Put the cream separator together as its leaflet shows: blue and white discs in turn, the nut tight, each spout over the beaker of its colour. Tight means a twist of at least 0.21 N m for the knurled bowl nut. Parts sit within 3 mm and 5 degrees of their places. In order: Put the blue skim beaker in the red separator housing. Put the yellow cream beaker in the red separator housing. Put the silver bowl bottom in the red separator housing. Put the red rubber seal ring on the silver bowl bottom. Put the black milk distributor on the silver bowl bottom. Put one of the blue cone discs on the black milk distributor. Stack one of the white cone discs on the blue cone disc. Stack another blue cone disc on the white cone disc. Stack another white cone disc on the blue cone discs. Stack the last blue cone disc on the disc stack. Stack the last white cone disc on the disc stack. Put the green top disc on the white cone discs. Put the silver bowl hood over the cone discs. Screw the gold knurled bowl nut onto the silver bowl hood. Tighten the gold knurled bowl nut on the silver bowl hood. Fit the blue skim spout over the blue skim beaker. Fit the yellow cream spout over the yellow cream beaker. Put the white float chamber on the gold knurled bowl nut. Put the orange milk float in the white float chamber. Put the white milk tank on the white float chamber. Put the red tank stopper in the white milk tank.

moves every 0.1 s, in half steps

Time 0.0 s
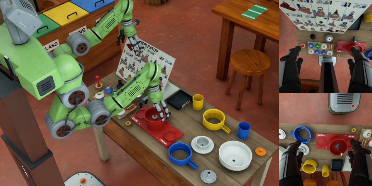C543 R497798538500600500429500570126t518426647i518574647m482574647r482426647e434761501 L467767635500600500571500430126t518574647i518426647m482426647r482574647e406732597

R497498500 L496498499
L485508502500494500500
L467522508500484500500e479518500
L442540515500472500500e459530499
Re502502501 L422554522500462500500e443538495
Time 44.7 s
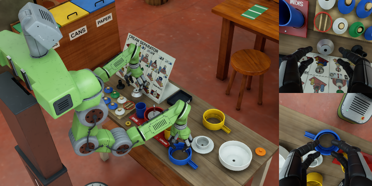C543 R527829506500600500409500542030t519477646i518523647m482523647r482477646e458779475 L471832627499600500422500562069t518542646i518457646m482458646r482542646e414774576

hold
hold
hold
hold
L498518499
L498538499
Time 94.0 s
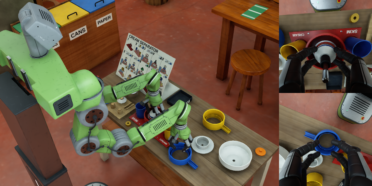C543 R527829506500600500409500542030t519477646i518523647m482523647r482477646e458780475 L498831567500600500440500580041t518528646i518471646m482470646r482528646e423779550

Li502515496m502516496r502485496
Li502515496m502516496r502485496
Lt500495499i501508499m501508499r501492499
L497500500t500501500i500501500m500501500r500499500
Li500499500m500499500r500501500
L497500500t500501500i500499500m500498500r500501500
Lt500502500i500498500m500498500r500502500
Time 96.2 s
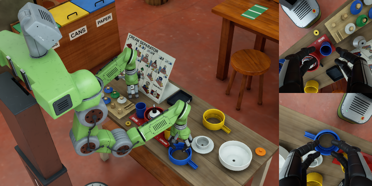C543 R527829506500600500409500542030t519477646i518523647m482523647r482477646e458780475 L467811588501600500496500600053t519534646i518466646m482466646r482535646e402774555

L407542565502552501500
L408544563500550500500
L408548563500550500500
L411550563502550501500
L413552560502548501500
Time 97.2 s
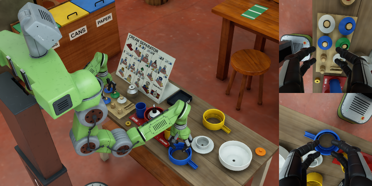C543 R527829506500600500409500542030t519477646i518523647m482523647r482477646e458780475 L426836618500600500570500572053t519534646i518466646m482466646r482535646e382783555

L481528513502510501500
L492512503
hold
L498500499
hold
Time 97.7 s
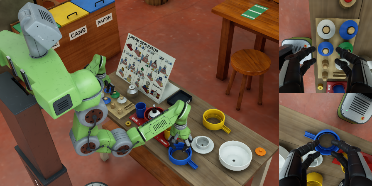C543 R527829506500600500409500542030t519477646i518523647m482523647r482477646e458780475 L423842620500600500574500567053t519534646i518466646m482466646r482535646e382784555

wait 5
L500498497
hold
hold
hold
L500516497
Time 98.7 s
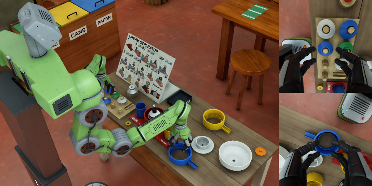C543 R527829506500600500409500542030t519477646i518523647m482523647r482477646e458780475 L423842620500600500574500567053t519534646i518466646m482466646r482535646e382784555

L500534497
L500544497498500499500
L498542499
L498532499
L498520499
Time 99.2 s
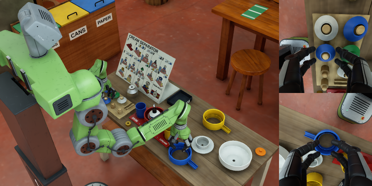C543 R527829506500600500409500542030t519477646i518523647m482523647r482477646e458780475 L423851620500600499574501567053t519534646i518466646m482466646r482535646e382786555

L500508500
hold
L498500499
hold
Lt500497500i500502500m500503500r500498500
Lt500495500i500505500m500505500r500495500
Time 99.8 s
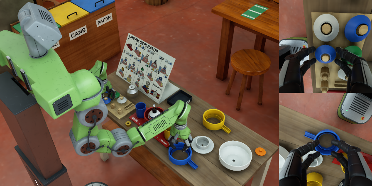C543 R527829506500600500409500542030t519477646i518523647m482523647r482477646e458780475 L423853620500600500574500567050t519533646i518466646m482467646r482534646e382786555

L498500499
Lt500499500i500501500m500505500r500496500
Lt500501500i500499500m500500501r500496500
Lt500499500i500501500m500501500r500500501
Lt500494499i500508499m500507498r500494499
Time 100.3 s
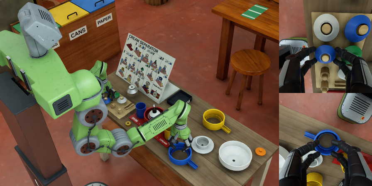C543 R527829506500600500409500542030t519477646i518523647m482523647r482477646e458780475 L423853620500600500574500567048t519532647i518467646m482469647r482530647e382786555

Lt500490498i500514497m500514496r500487497
Lt500487497i500518496m500518495r500482495
Lm500516496r500484496
hold
L500486500
L500472500
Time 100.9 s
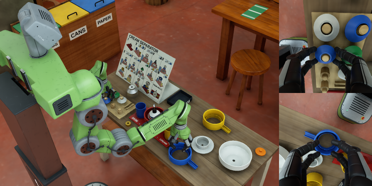C543 R527829506500600500409500542030t519477646i518523647m482523647r482477646e458780475 L423852620500600499574500567045t519530646i518469646m482472646r482528646e382786555

L504458495
L511448488
L534438474
L557430459
L574434445500500500500
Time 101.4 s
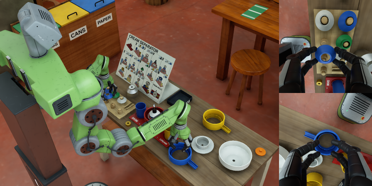C543 R527829506500600500409500542030t519477646i518523647m482523647r482477646e458780475 L430838615500600500574500567045t519530646i518469646m482472646r482528646e383783554

L581438441
L585444436
L586448437
L588452436
L588452436
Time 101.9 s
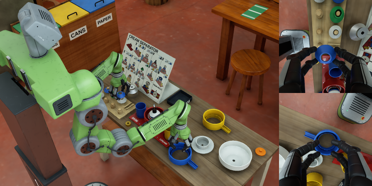C543 R527829506500600500409500542030t519477646i518523647m482523647r482477646e458780475 L452824599500600501574499567045t519530646i518469646m482472646r482528646e391778554

L589456434
L589456434
L589460434
L589462434
L590466433
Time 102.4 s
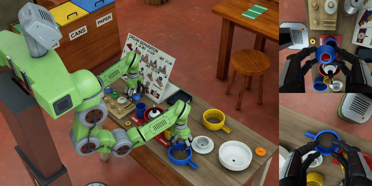C543 R527829506500600500409500542030t519477646i518523647m482523647r482477646e458780475 L475814583500600500574500567045t519530646i518469646m482472646r482528646e407772554

L589470434
L585476436m500514497
L577486442
L555500458
L534510474
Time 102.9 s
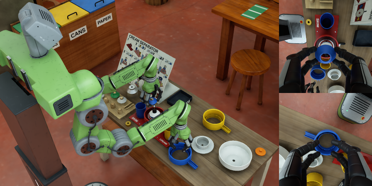C543 R527829506500600500409500542030t519477646i518523647m482523647r482477646e458780475 L495809569500600500574500567045t519530646i518469646m482472646r482528646e423766551

L512510489
hold
L496500502
hold
hold
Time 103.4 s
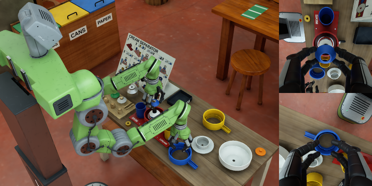C543 R527829506500600500409500542030t519477646i518523647m482523647r482477646e458780475 L498811566500600500574500567045t519530646i518469646m482472646r482528646e424766551

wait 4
L496498502
hold
L496498502
hold
hold
